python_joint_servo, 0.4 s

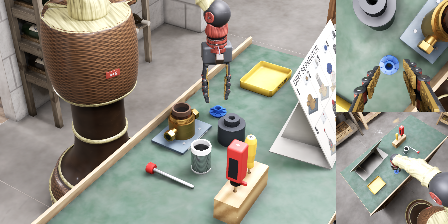R joints -15 28 31 78 -4 40 -135, 661 159 85, 6 -3 -100, -45 -89 0, 50. Torso joints 248. Camera 1897 -740 1102, -71 41 -58, 52 85 -3
arm.servo_j([-0.265, 0.481, 0.542, 1.364, -0.070, 0.699, -2.356])
arm.gripper.move(0.050)
torso.move(0.248)

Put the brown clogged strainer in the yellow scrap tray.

arm.servo_j([-0.298, 0.299, 0.627, 1.519, -0.545, 0.514, -1.890])
arm.gripper.move(0.086)
